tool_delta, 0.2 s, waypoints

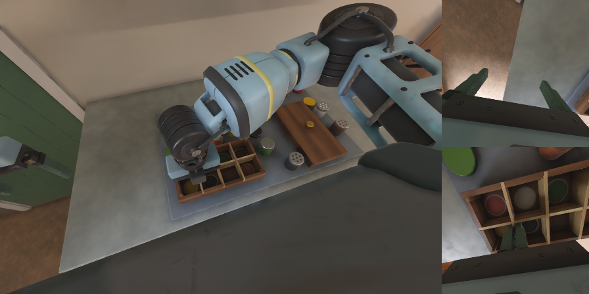R -61 418 159, 0 100 0, 95 0 32, 4. L -422 344 123, 0 100 -1, 95 0 32, 110. Base. Head -19 58. Camera 463, 0 85 53, 100 0 0

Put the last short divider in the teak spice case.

R500500502500500501496 L500500500 B500500500
